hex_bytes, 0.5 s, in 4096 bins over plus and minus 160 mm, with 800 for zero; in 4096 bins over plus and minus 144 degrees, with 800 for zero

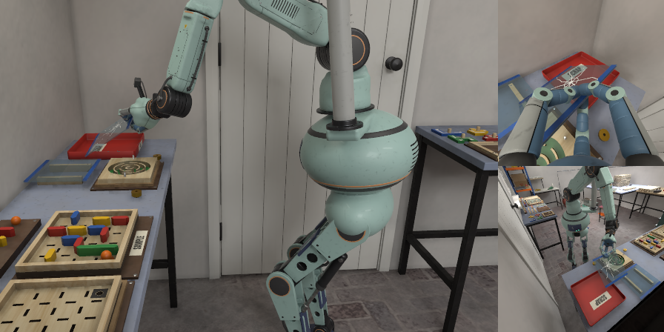R -366 316 1277, -68 35 65, 74 39 55, 0, tips 0 -7 141, 7 -1 141, -4 6 142. Base. Camera 457, 1 34 94, 100 -2 0

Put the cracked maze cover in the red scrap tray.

AD67B0D5D7A27997CDB95800800800800800800800800800800800800
